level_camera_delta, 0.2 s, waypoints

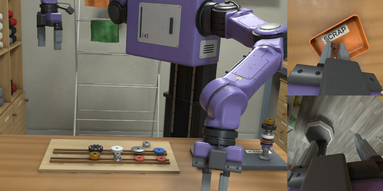R -349 202 1490, 0 100 0, -74 0 68, 94. L 158 398 701, -5 97 -24, -98 0 21, 21. Base. Camera 420, 1 25 97, 100 -5 0

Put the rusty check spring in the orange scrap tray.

L500500501500500500519 B500500500
